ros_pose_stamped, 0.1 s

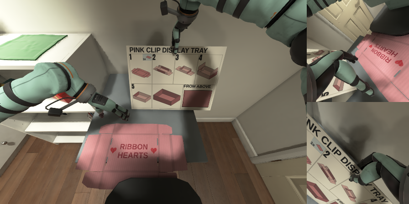R 636 -90 1053, -26 0 -97, 97 0 -26, 8, tips 13 27 104, 17 48 106, 4 48 105. L 394 154 915, 0 -2 -100, 10 99 -2, 81, tips 13 10 103, 18 -89 104, 3 -90 105. Base. Head 0 39. Camera 201 1 1265, 61 0 -80, 0 -100 0
right_pose: {position: {x: 0.6359, y: -0.0903, z: 1.0532}, orientation: {x: -0.699, y: -0.702, z: 0.092, w: 0.094}}
right_gripper: {position: 0.0084}
right_thumb: {thumb_x: 0.0131, thumb_y: 0.0271, thumb_z: 0.1041}
right_index: {index_x: 0.0170, index_y: 0.0482, index_z: 0.1060}
right_middle: {middle_x: 0.0038, middle_y: 0.0481, middle_z: 0.1050}
left_pose: {position: {x: 0.3938, y: 0.1535, z: 0.9145}, orientation: {x: 0.050, y: 0.999, z: -0.009, w: 0.002}}
left_gripper: {position: 0.0806}
left_thumb: {thumb_x: 0.0127, thumb_y: 0.0104, thumb_z: 0.1033}
left_index: {index_x: 0.0181, index_y: -0.0888, index_z: 0.1043}
left_middle: {middle_x: 0.0034, middle_y: -0.0895, middle_z: 0.1052}
base: {forward: 0.0000, left: 0.0000, turn_left: 0.000}
head: {pan: 0.001, tilt: 0.681}

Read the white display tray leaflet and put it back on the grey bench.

right_pose: {position: {x: 0.6356, y: -0.0901, z: 1.0536}, orientation: {x: -0.699, y: -0.703, z: 0.092, w: 0.094}}
right_gripper: {position: 0.0352}
right_thumb: {thumb_x: 0.0131, thumb_y: 0.0171, thumb_z: 0.1051}
right_index: {index_x: 0.0180, index_y: 0.0682, index_z: 0.1030}
right_middle: {middle_x: 0.0038, middle_y: 0.0631, middle_z: 0.1050}
left_pose: {position: {x: 0.3937, y: 0.1536, z: 0.9145}, orientation: {x: 0.050, y: 0.999, z: -0.009, w: 0.002}}
left_thumb: {thumb_x: 0.0133, thumb_y: 0.0108, thumb_z: 0.1029}
left_index: {index_x: 0.0181, index_y: -0.0889, index_z: 0.1047}
base: {forward: 0.0001, left: 0.0000, turn_left: 0.000}
